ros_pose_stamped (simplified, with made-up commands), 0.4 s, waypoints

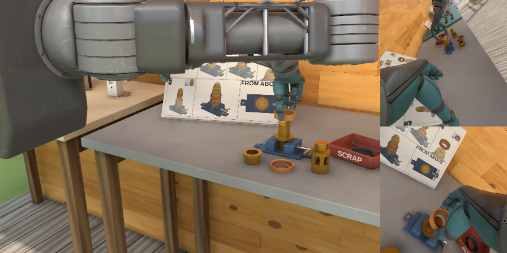R 648 -240 115, 0 1 -100, 100 8 0, 47, tips 16 18 124, 23 80 125, 6 79 125, -10 43 56. L 614 190 170, 0 -1 -100, -29 96 -1, 96, tips 15 12 123, 21 -106 124, 4 -106 125, -13 -107 122. Base. Camera -390 -657 483, 77 53 -34, 56 -83 -4
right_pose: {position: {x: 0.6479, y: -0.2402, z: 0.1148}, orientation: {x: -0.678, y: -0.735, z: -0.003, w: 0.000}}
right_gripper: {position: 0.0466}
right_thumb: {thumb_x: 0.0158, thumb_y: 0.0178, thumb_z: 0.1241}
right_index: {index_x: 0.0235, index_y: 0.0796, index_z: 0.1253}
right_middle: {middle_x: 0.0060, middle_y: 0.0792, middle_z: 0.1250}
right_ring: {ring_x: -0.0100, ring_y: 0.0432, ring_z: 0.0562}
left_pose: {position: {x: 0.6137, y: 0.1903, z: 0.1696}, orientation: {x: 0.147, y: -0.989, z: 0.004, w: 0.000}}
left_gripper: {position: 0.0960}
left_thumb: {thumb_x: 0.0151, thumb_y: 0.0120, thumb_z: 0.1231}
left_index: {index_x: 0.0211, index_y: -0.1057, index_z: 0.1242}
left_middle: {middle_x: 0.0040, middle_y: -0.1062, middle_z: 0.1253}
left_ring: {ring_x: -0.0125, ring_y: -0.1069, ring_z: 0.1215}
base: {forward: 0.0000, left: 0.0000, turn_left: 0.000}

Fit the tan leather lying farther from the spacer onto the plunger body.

right_pose: {position: {x: 0.6478, y: -0.2407, z: 0.1055}, orientation: {x: -0.678, y: -0.735, z: -0.004, w: 0.000}}
right_gripper: {position: 0.0321}
right_thumb: {thumb_x: 0.0159, thumb_y: 0.0297, thumb_z: 0.1222}
right_index: {index_x: 0.0234, index_y: 0.0747, index_z: 0.1254}
right_middle: {middle_x: 0.0059, middle_y: 0.0732, middle_z: 0.1242}
right_ring: {ring_x: -0.0100, ring_y: 0.0433, ring_z: 0.0561}
base: {forward: 0.0001, left: 0.0000, turn_left: 0.000}
